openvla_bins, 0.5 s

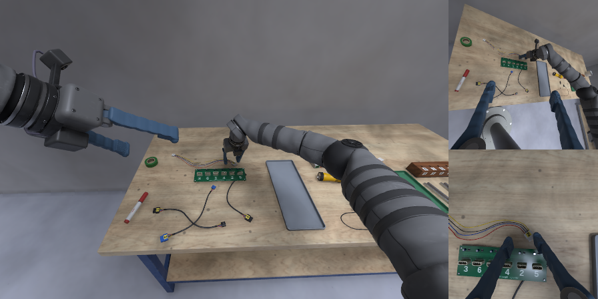R 37 49 842, -8 52 85, 97 -14 17, 46. L -163 -16 364, 41 22 88, 91 -21 -37, 124. Camera 618, 0 -78 -63

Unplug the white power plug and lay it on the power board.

134 105 77 143 126 131 95 128 128 128 128 128 128 255
